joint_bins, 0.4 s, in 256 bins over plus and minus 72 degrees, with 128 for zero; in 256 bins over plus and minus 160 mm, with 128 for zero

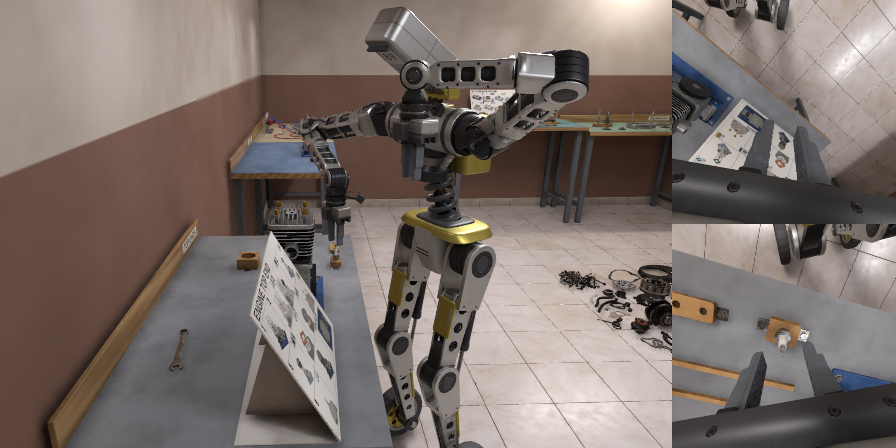R joints 65 65 -110 137 -130 71 -101, 236 -225 851, 0 0 -100, -1 100 0, 42. L joints -18 122 39 121 -55 88 -134, 330 270 1181, 0 0 -100, 0 100 0, 24. Torso joints 479. Base. Camera 1028 1144 1431, -48 -82 -32, -87 50 0

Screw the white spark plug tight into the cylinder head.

124 126 125 123 123 124 123 98 128 128 128 128 128 128 128 55 128 128 128 128
